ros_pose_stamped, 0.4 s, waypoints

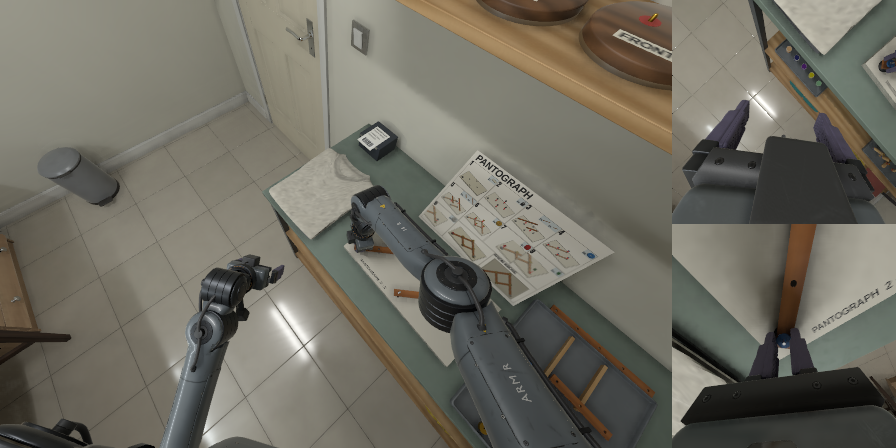R 539 5 43, 0 0 -100, -90 -43 0, 21. L 369 261 163, 47 2 -88, 1 -100 -2, 94. Base. Camera 220 14 865, 42 10 -90, 23 -97 0
right_pose: {position: {x: 0.5389, y: 0.0053, z: 0.0428}, orientation: {x: -0.846, y: 0.533, z: -0.002, w: 0.001}}
right_gripper: {position: 0.0205}
left_pose: {position: {x: 0.3686, y: 0.2607, z: 0.1633}, orientation: {x: -0.970, y: -0.001, z: -0.242, w: 0.010}}
left_gripper: {position: 0.0940}
base: {forward: 0.0000, left: 0.0000, turn_left: 0.000}

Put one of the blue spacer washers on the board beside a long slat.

right_pose: {position: {x: 0.5391, y: 0.0050, z: 0.0428}, orientation: {x: -0.846, y: 0.534, z: -0.002, w: 0.002}}
right_gripper: {position: 0.0355}
left_pose: {position: {x: 0.3687, y: 0.2604, z: 0.1633}, orientation: {x: -0.970, y: -0.001, z: -0.242, w: 0.010}}
base: {forward: -0.0001, left: -0.0001, turn_left: 0.000}
